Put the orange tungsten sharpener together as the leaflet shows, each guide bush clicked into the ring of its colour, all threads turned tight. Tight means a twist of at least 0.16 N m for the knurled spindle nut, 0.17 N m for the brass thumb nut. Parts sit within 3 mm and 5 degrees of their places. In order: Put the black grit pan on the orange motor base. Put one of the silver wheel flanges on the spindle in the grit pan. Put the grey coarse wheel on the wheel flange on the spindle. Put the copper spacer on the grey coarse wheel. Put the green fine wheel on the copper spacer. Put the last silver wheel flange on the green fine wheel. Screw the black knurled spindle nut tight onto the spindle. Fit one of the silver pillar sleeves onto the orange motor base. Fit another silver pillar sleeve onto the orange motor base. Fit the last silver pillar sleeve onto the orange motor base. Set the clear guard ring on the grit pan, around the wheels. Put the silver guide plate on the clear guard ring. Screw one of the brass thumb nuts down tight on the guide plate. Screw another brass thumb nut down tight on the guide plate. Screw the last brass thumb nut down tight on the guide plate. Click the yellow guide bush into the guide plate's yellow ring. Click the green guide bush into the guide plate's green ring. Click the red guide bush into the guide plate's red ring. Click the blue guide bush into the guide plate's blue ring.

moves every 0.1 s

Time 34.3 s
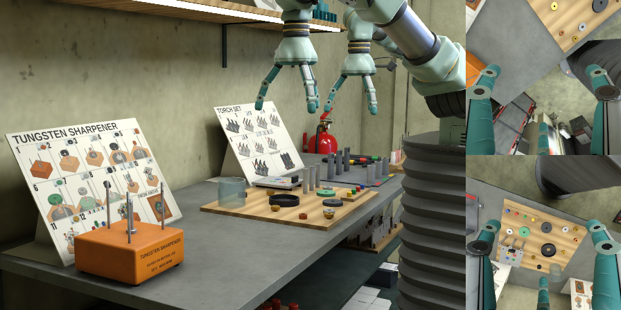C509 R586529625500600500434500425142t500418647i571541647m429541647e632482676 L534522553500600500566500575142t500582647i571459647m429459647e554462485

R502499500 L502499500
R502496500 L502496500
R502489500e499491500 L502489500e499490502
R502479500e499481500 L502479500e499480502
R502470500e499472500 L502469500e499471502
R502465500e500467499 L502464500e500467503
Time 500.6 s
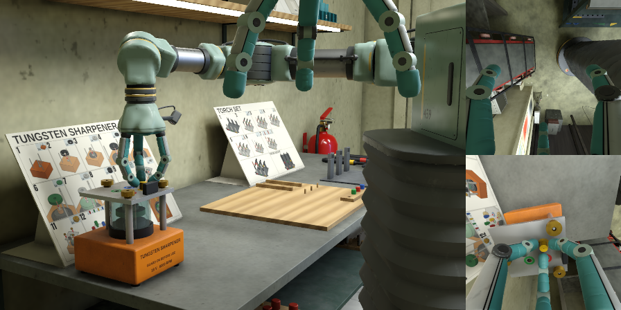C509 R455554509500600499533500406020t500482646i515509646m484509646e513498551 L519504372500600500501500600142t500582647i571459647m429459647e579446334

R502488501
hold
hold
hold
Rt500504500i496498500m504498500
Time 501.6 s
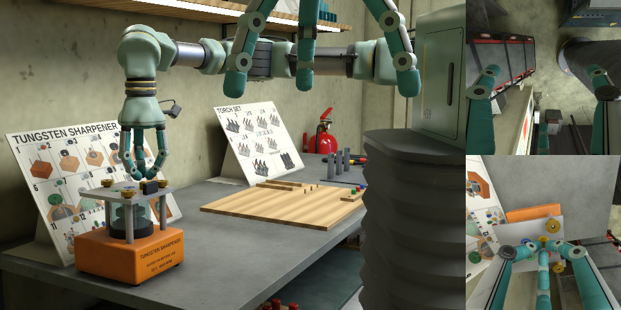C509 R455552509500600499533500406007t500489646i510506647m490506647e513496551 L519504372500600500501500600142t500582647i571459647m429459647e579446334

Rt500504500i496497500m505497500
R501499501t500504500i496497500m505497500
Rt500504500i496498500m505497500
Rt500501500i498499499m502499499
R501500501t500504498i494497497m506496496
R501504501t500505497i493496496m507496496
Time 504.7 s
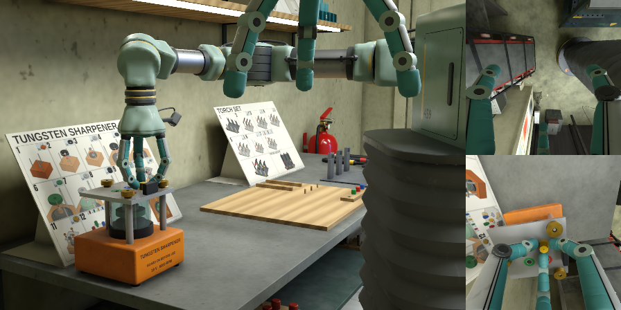C509 R455556509500600499533500406021t500482647i516510647m484509647e513499551 L519504372500600500501500600142t500582647i571459647m429459647e579446334

hold
hold
Rt500505500i496497500m505497500
hold
Rt500505500i496497500m506497499
Rt500505500i495497500m506497499
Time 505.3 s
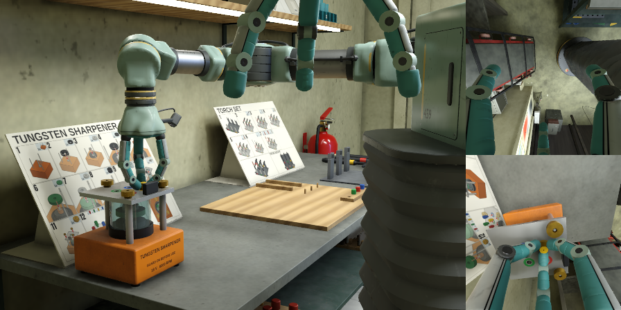C509 R455556509500600499533500406012t500487647i513507647m488507647e513499551 L519504372500600500501500600142t500582647i571459647m429459647e579446334

Rt500505500i495497500m501499499
Rt500502499i497499498m504498498
R502499501t500504497i493496496m508495496
Ri495497496m507496496
R502498501
R502497501
R502496501m506497497
R502495501
R502494501m507496496
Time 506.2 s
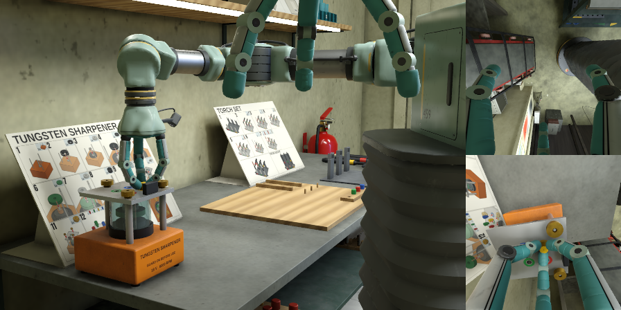C509 R455556509500600499533500406010t500488646i512507646m489506647e513499551 L519504372500600500501500600142t500582647i571459647m429459647e579446334

Ri494497497m508496496
Rt500505498i493497497
Rm509496496
hold
Ri493496496
hold
R502492501
R502489501
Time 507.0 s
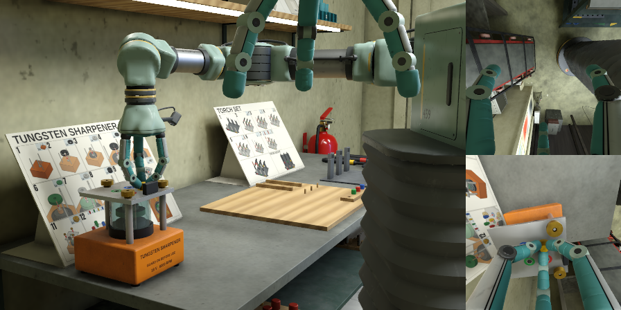C509 R455555509500600499533500406010t500488647i512507647m489506648e513499551 L519504372500600500501500600142t500582647i571459647m429459647e579446333

R502488501
Ri496498498m505497497
Rt500502499m504498498
Ri497499499m504497498
Rt500502502i500500503m501499502
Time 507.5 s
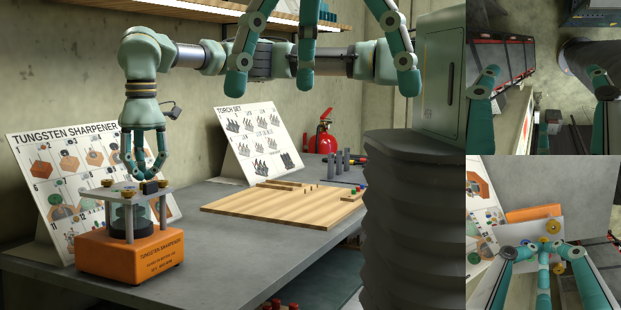C509 R455552509500600499533500406000t500491645i507504644m494504645e513497551 L519504372500600500501500600142t500582647i571459647m429459647e579446334

hold
Rt500503501i498499502m503498501
Rt500505499i495498500
Rt500506497i494497497m506496496
Rt500506497i494497496m507496496
Rt500506497
hold
Rt500502498i497498498m503497497
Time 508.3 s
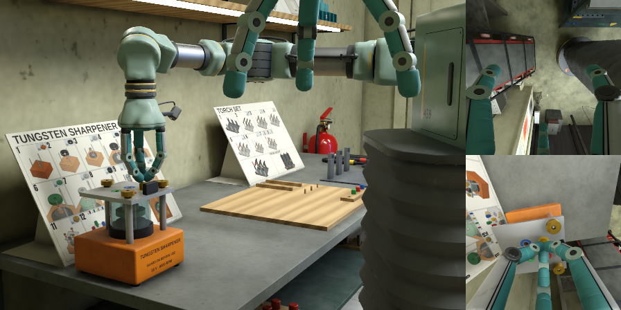C509 R455553509500600499533500406000t500493647i507504647m494504648e513497551 L519504372500600500501500600142t500582647i571459647m429459647e579446334

Rt500495499i503502499m496501498
Rt500490499i508504499m491504499
Rt500490500i508505500m491505500
hold
hold
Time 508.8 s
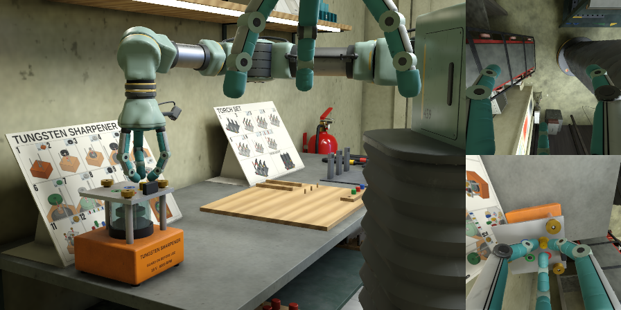C509 R455553509500600499533500406019t500482647i515509646m485508647e513497551 L519504372500600500501500600142t500582647i571459647m429459647e579446334

hold
R502498501t500499500i502501500m498501500
R504490503t500499500
R507482506m499501500
R515480515
R524486525500501500500
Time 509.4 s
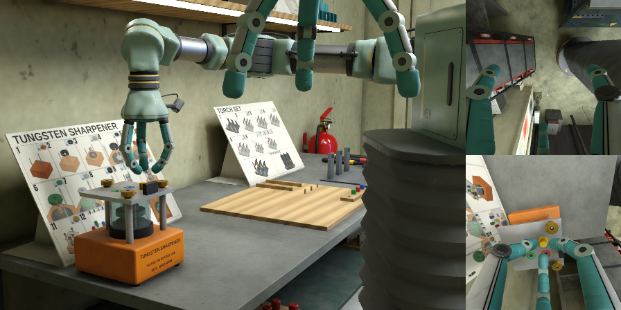C509 R458548511500600500533500406023t500481647i517510647m483510647e514494553 L519504371500600500501500600142t500582647i571459647m429459647e579446334

R536496536
R543502544
R549507549500501500500
R551509551
R551509551500502499500
